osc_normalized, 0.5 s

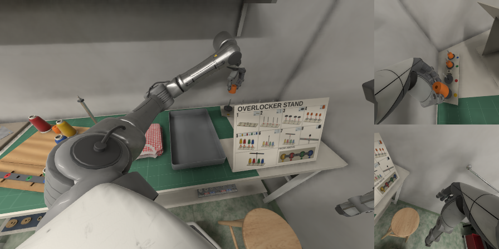R 349 -161 322, 0 0 -100, 54 -84 0, 104, tips 9 -10 133, 25 112 135, 7 113 135, -11 113 131. L 762 246 226, 0 0 -100, -93 36 0, 29, tips 14 -26 134, 25 -71 135, 7 -70 135, -11 -46 60. Base. Camera 119 52 552, 56 45 -70, 62 -78 0

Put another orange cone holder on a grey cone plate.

[0.001, -0.002, 0.000, 0.000, 0.000, 0.000, -1.00, 0.000, 0.000, 0.000, 0.000, 0.000, 0.000, 0.000, 0.000, 0.000, 0.000, 0.000, 0.000, 0.536, -0.244, -0.272, 0.000, 0.008, -0.032, 0.74, -0.001, -0.025, -0.009, 0.001, 0.014, -0.003, 0.000, 0.008, -0.001, 0.000, 0.000, 0.000, 0.000, 0.000, 0.000]
